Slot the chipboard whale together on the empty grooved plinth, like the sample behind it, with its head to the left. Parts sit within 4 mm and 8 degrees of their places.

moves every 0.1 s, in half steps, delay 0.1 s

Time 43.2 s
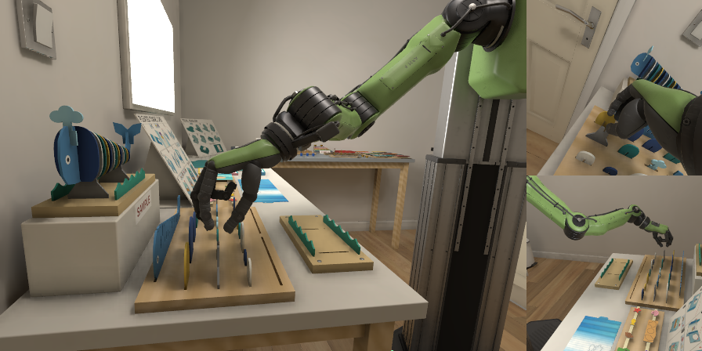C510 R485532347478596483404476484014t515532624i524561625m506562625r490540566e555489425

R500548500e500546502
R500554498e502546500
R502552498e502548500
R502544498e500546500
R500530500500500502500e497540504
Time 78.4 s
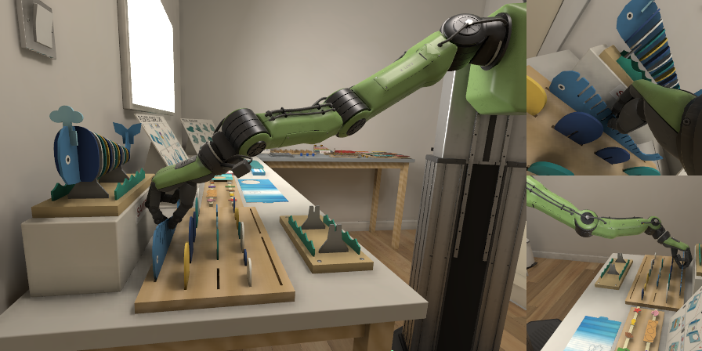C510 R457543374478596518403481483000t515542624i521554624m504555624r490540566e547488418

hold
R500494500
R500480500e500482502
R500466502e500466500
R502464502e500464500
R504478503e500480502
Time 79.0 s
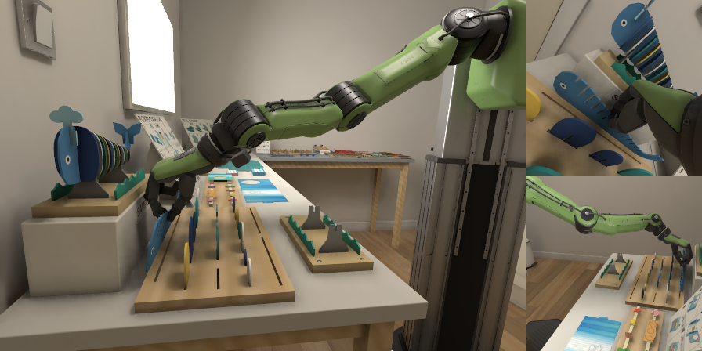C510 R457538374478596518403481483000t515542624i521555624m504554623r490540566e547485418

R502494500
hold
hold
hold
hold
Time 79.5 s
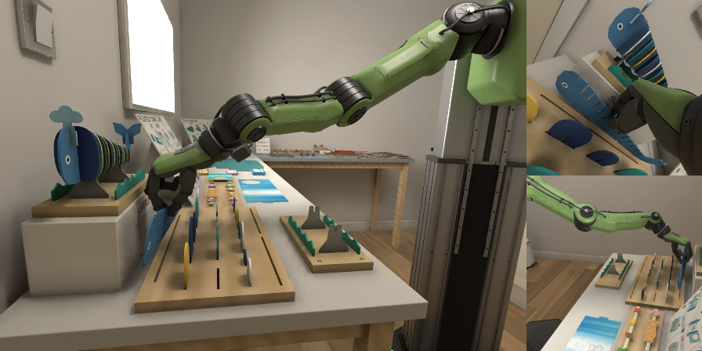C510 R457537375478596518403481483000t516542624i521555624m504554623r490540566e547482418

R500494500
R500486500e500486500
R500472500e500472498
R502458500e500460500
R502448500e500456502
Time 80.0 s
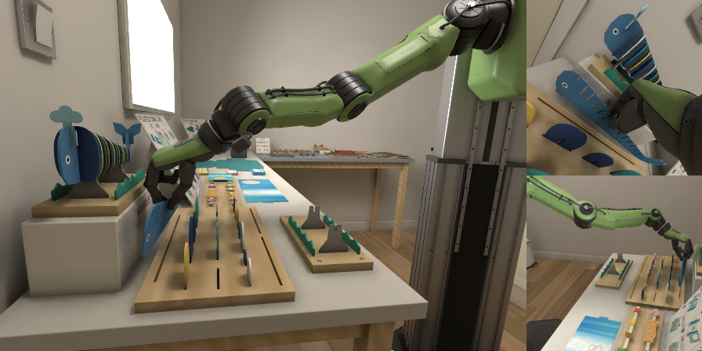C510 R457532374478596518403481484000t516542624i521555624m504554623r490540566e547479418

R502442500e497452504
R502446502e498454502
R500452502e500454500
R500456500e500456498
R502454500e500456498
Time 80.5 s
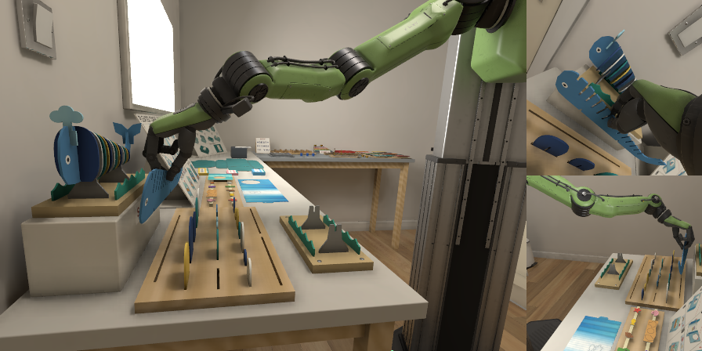C510 R457518375478596519403481484000t516542624i521555624m504554623r490540566e547466418

R502452500e500456500
R502454500e500456500
R502454500e500456500
R502460500e500456498
R500472500e501462496
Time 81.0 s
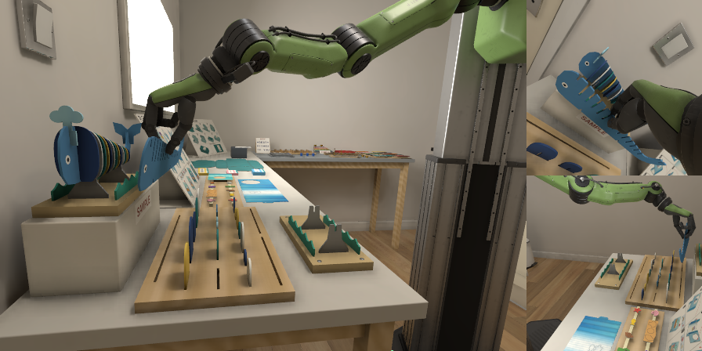C510 R457506374478596519403481484000t516542624i521555624m504554623r490540566e547454418

R500486500e501480496
hold
hold
hold
hold
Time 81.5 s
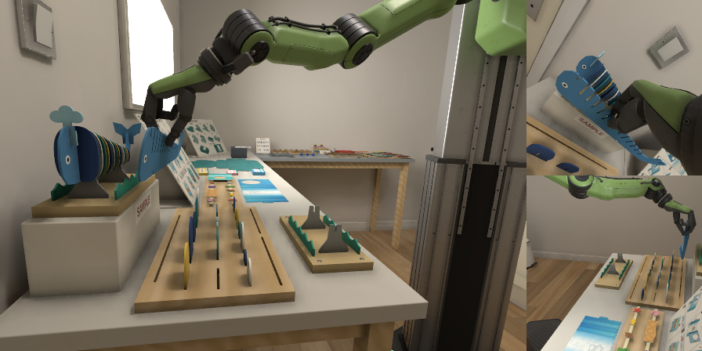C510 R457504375478596518403481483000t516542624i521555624m504554623r490540566e547449418

R531514497
R564530494502500498500
R596544496505500495500
R614546499505500495500
R627548505503498492500
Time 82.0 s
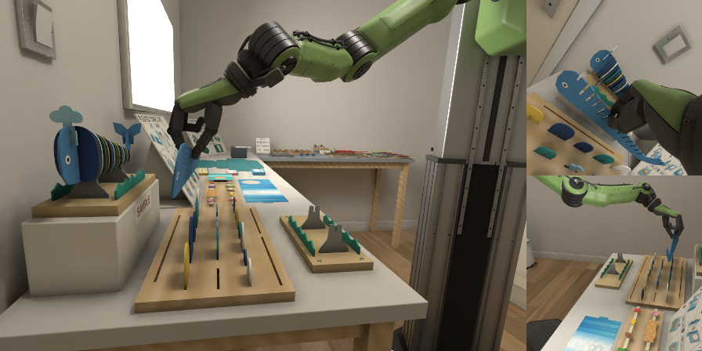C510 R472510374480596520403483483000t516542624i521555624m504554623r490540566e550455425

R628544511501498492500
R629538515499496492500
R633534520500496490500
R632528524500496488500
R629524528498498488500
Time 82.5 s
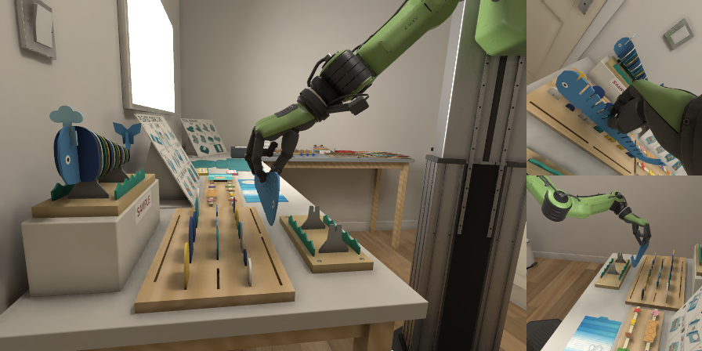C510 R503519378485597520403489480000t516542624i521555624m504554623r490540566e558464444

R615518527498498488500
R593514526498498488500
R566510517499498492500
R543506511499498494500
R524504504
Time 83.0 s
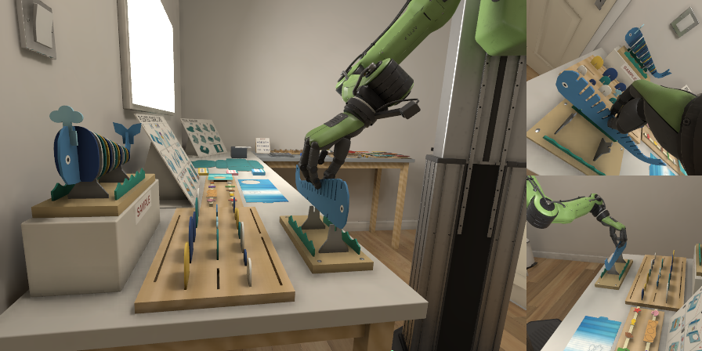C510 R531523385494598518403498478000t516542624i521555624m504554623r490540566e565467456

R512504500
R506502499500500498500
hold
hold
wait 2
R500504500
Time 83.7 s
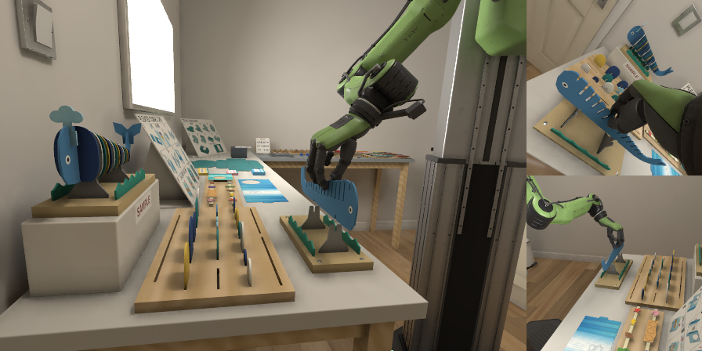C510 R533524386495598518403499478000t516542624i521555624m504554623r490540566e566468457

R500518500e500518500
R502532500e500534500
R502538500e498542500
R500530500e498534500
R500516500e500520500
